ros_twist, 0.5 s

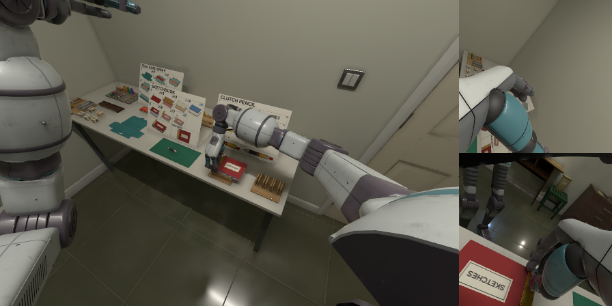R 655 -183 79, 0 -1 -100, -59 81 -1, 7, tips 18 44 153, 34 70 154, 9 74 154. L 716 18 692, 47 -83 -30, -86 -51 4, 119, tips 21 14 152, 30 -130 154, 6 -130 154. Base. Head -22 46. Camera 103 -31 748, 64 -26 -72, -38 -93 0

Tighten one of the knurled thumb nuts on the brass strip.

right_twist: {linear: {x: -0.001, y: 0.001, z: 0.000}, angular: {x: 0.00, y: 0.01, z: -0.57}}
right_gripper: {position: 0.000}
right_thumb: {thumb_x: 0.003, thumb_y: 0.001, thumb_z: 0.001}
right_index: {index_x: 0.000, index_y: 0.000, index_z: 0.000}
right_middle: {middle_x: 0.000, middle_y: 0.000, middle_z: 0.000}
left_twist: {linear: {x: 0.000, y: 0.000, z: 0.000}, angular: {x: 0.00, y: 0.00, z: 0.00}}
left_gripper: {position: 0.119}
left_thumb: {thumb_x: 0.000, thumb_y: 0.000, thumb_z: 0.000}
left_index: {index_x: 0.000, index_y: 0.000, index_z: 0.000}
left_middle: {middle_x: 0.000, middle_y: 0.000, middle_z: 0.000}
cmd_vel: {linear: {x: 0.000, y: 0.000}, angular: {z: 0.000}}
head: {pan: 0.00, tilt: 0.00}
